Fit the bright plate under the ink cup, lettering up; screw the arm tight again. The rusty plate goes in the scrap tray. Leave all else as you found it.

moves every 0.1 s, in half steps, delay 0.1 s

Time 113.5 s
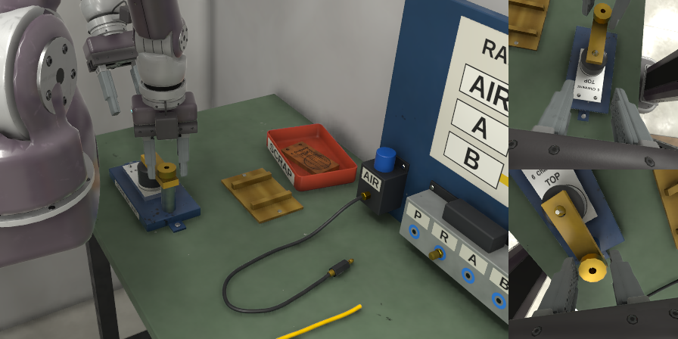C533 R471639456500600501593499537040e463521422 L451629486530578446414499450046e430514510

R501500497500392500500
R498498496500390500500
R498498496500390500500
R499498498500392500500
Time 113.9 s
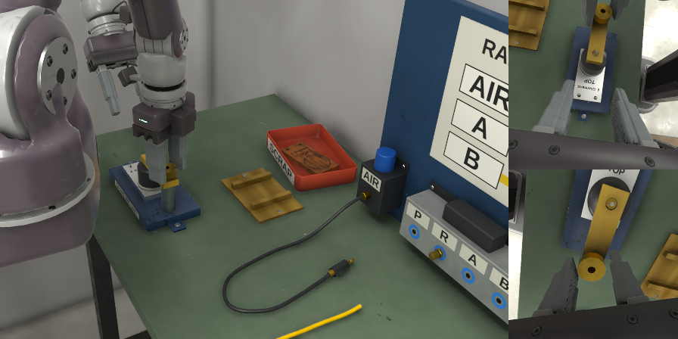C533 R471639456500600501537499593040e463522422 L451629486530578446414499450046e430514510

R499498498500390500500
R499498498500390500500
R499498498500390500500
R499498498500390500500
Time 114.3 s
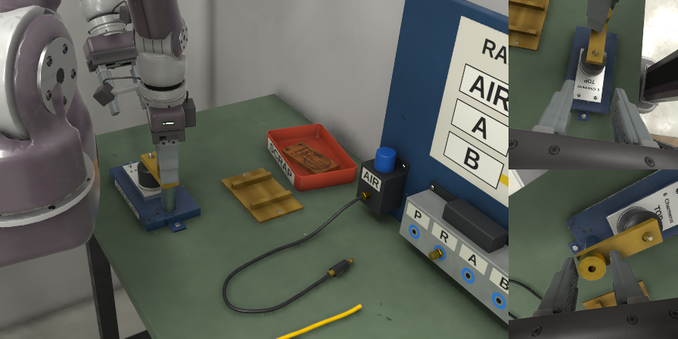C533 R471639456501600501457500590040e463521422 L451629486530578446414499450046e430514510

R499498498500392500500
R501498497500392500500
R501500497500390500500
R499500498500390500500
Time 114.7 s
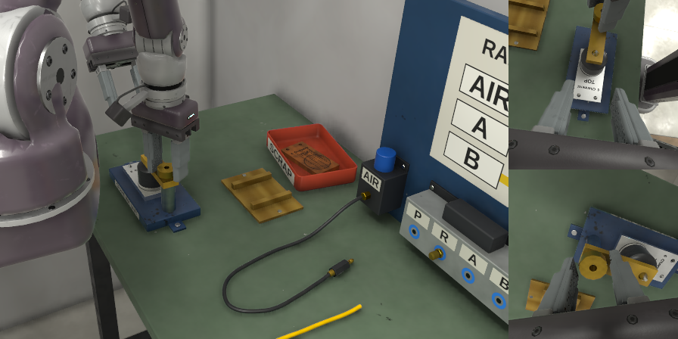C533 R471639456501600501409500541040e463521422 L451629486530578446414499450046e430514510

R499498498500392500500
R498498496500392500500
R498498496500398500500
R499498498500436500500
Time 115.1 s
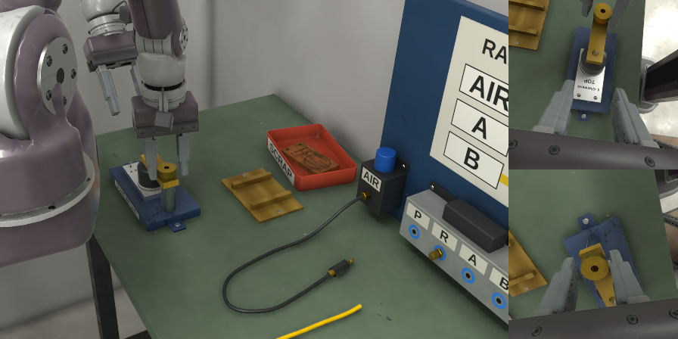C533 R471639456500600501407501462040e463521423 L451629486530578446414499450046e430514510

R499498498500476500500
hold
R498498496502502499460
hold
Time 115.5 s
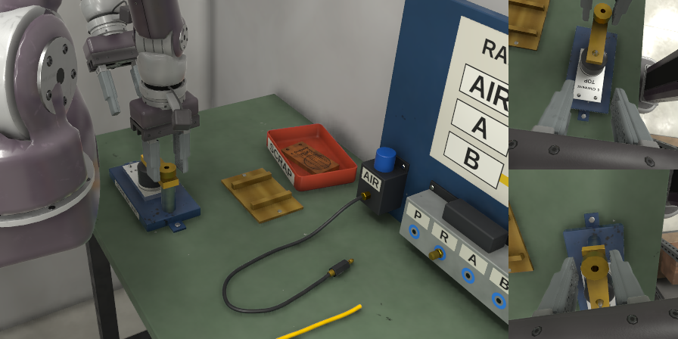C533 R471639457501600501417501445039e463521423 L451629486530578446414499450046e430514510

hold
hold
R502500499500508500500
R502500499500546500500
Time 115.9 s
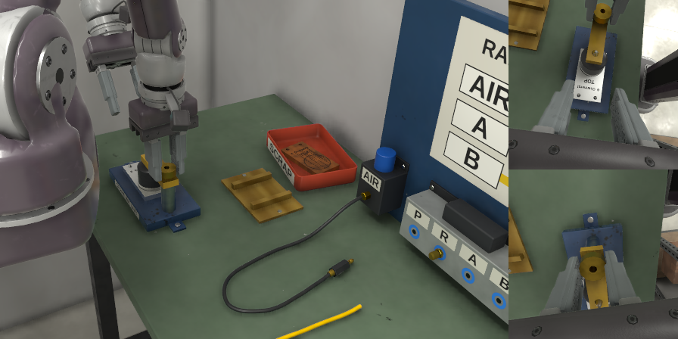C533 R471639456500600501415501447030e463521423 L450628486530578446414499450046e430514510

R502500499500586500500
R502500499500606500500
R502500499499612498500
R502500499499614498500
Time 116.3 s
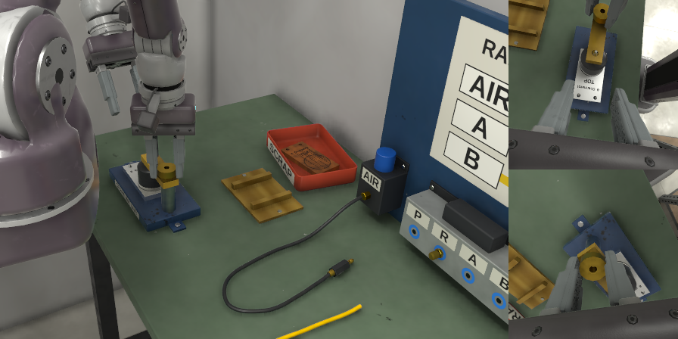C533 R471639456500600501400500504030e463521423 L450628486530578446414499450046e430514510

R502500499500614500500
R502500499499614498500
R502500499499612498500
R500500500500612500500
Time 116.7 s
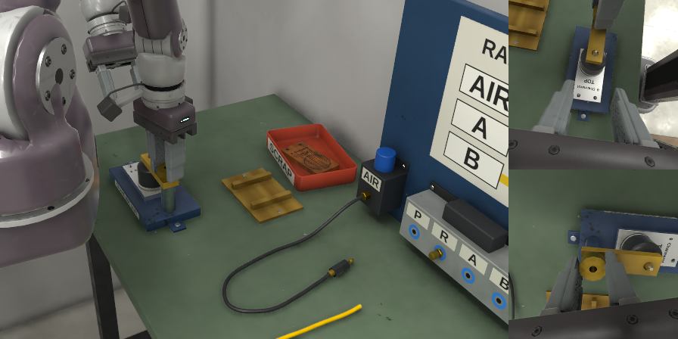C533 R471639456500600501444500583030e463521423 L450628486530578446414499450046e430514510

R500500500499614498500
R500500500500616500500
R500500500500610500500
R500498500499574498500
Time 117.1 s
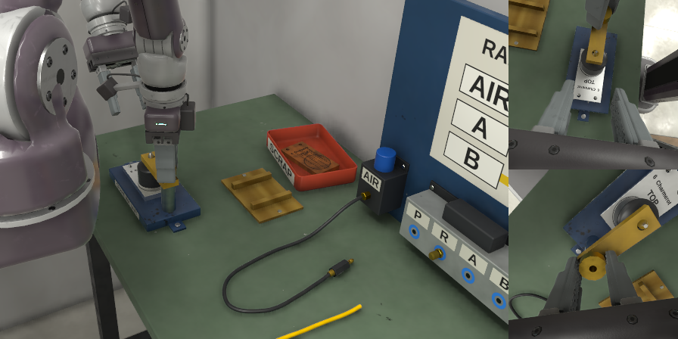C533 R471639456500600501510499600031e463521423 L451628486530578446414499450046e430514510

R498498501499532498500
hold
hold
R496498502500508500522
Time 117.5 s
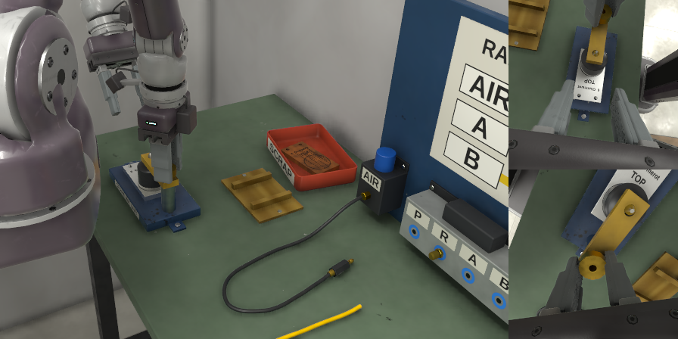C533 R471639456501600500529500596030e463521423 L451629486530578446414499450046e430514510

hold
hold
hold
hold
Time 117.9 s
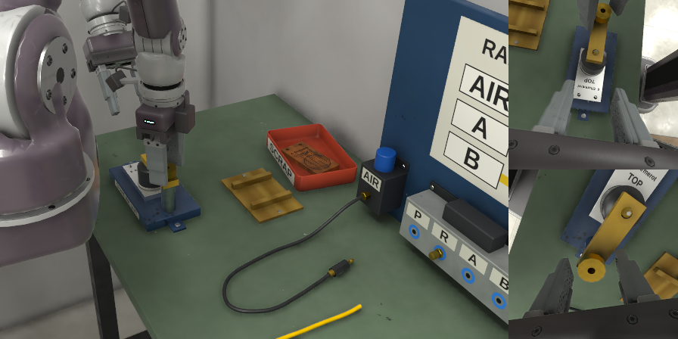C533 R471639457501600500532500595052e463521423 L450629486530578446414499450046e430514510

R501488497
R501476497
R502460495
R506448488
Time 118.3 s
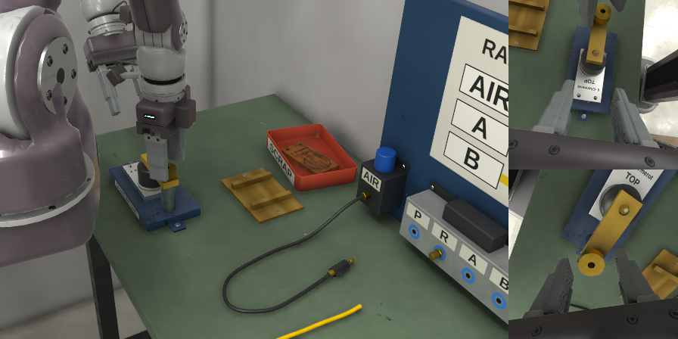C533 R471634456501600500532500595052e463518421 L451629486530578446414499450046e430514510

R520446473
R538452453
R549462439500500500500
R550470437
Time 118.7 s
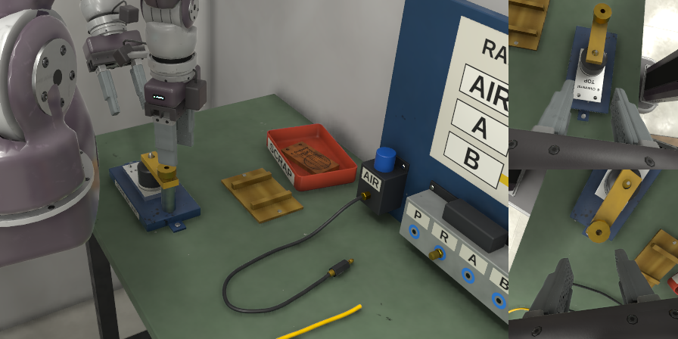C533 R478624448501600501532499595052e466508413 L451628486530578446414499450046e430514510

R539480451500500500500
R521490470
R509496487
hold
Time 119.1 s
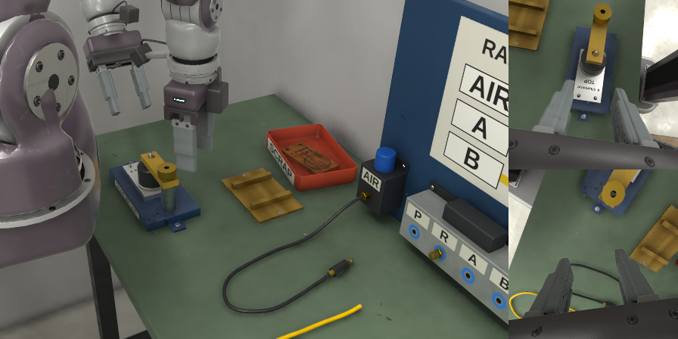C533 R484622441500600501532499595052e470505408 L451628486530578446414499450046e430514510

hold
hold
hold
hold
